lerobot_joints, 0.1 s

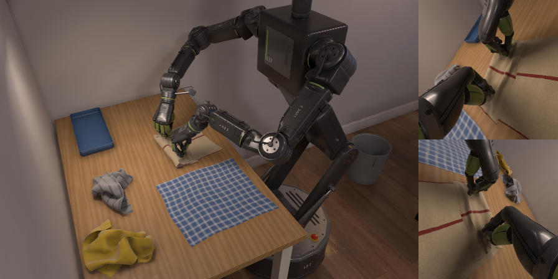R joints 51 56 -76 98 70 -38 -7, 474 -207 811, 0 -1 -100, 67 74 0, 0, tips 15 47 122, 21 52 126, 5 48 125, -13 47 121, -28 49 109. L joints 47 13 -74 91 25 -65 41, 461 -75 812, -1 0 -100, -83 56 1, 0, tips 13 -49 122, 22 -47 125, 2 -49 125, -13 -47 122, -28 -49 109. Torso joints 452. Base. Camera 790 947 1672, -32 -73 -60, -91 42 -4
{"right_j1.pos": 51.3, "right_j2.pos": 55.7, "right_j3.pos": -75.9, "right_j4.pos": 98.2, "right_j5.pos": 70.0, "right_j6.pos": -38.4, "right_j7.pos": -7.1, "right_grip.pos": 0, "right_thumb_x.pos": 14.7, "right_thumb_y.pos": 46.6, "right_thumb_z.pos": 122.4, "right_index_x.pos": 21.3, "right_index_y.pos": 51.7, "right_index_z.pos": 126.1, "right_middle_x.pos": 5.3, "right_middle_y.pos": 48.3, "right_middle_z.pos": 125.1, "right_ring_x.pos": -12.9, "right_ring_y.pos": 47.0, "right_ring_z.pos": 121.3, "right_little_x.pos": -28.1, "right_little_y.pos": 48.8, "right_little_z.pos": 109.5, "left_j1.pos": 46.6, "left_j2.pos": 12.5, "left_j3.pos": -73.6, "left_j4.pos": 91.5, "left_j5.pos": 24.8, "left_j6.pos": -65.4, "left_j7.pos": 40.7, "left_grip.pos": 0, "left_thumb_x.pos": 12.9, "left_thumb_y.pos": -48.9, "left_thumb_z.pos": 121.7, "left_index_x.pos": 22.3, "left_index_y.pos": -47.4, "left_index_z.pos": 124.8, "left_middle_x.pos": 2.1, "left_middle_y.pos": -48.6, "left_middle_z.pos": 124.8, "left_ring_x.pos": -12.6, "left_ring_y.pos": -47.3, "left_ring_z.pos": 122.1, "left_little_x.pos": -28.1, "left_little_y.pos": -49.1, "left_little_z.pos": 109.5, "t1.pos": 451.7, "forward.pos": 0.0, "left.pos": 0.0, "turn_left.pos": 0.0}

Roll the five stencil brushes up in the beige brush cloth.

{"right_j1.pos": 51.3, "right_j2.pos": 55.6, "right_j3.pos": -75.9, "right_j4.pos": 98.1, "right_j5.pos": 70.0, "right_j6.pos": -38.4, "right_j7.pos": -7.1, "right_grip.pos": 0, "right_thumb_x.pos": 19.0, "right_thumb_y.pos": 72.7, "right_thumb_z.pos": 108.0, "right_index_x.pos": 19.0, "right_index_y.pos": 29.8, "right_index_z.pos": 115.8, "right_middle_x.pos": 5.1, "right_middle_y.pos": 39.9, "right_middle_z.pos": 120.6, "right_ring_x.pos": -12.8, "right_ring_y.pos": 46.9, "right_ring_z.pos": 121.3, "right_little_x.pos": -28.0, "right_little_y.pos": 48.7, "right_little_z.pos": 109.5, "left_j1.pos": 46.7, "left_j2.pos": 12.4, "left_j3.pos": -73.6, "left_j4.pos": 91.2, "left_j5.pos": 24.9, "left_j6.pos": -65.2, "left_j7.pos": 40.6, "left_grip.pos": 0, "left_thumb_x.pos": 19.1, "left_thumb_y.pos": -74.5, "left_thumb_z.pos": 107.8, "left_index_x.pos": 18.4, "left_index_y.pos": -29.1, "left_index_z.pos": 116.0, "left_middle_x.pos": 4.4, "left_middle_y.pos": -40.5, "left_middle_z.pos": 120.6, "left_ring_x.pos": -12.6, "left_ring_y.pos": -47.1, "left_ring_z.pos": 122.0, "left_little_x.pos": -27.9, "left_little_y.pos": -49.3, "left_little_z.pos": 109.4, "t1.pos": 451.7, "forward.pos": 0.0, "left.pos": 0.1, "turn_left.pos": 0.0}
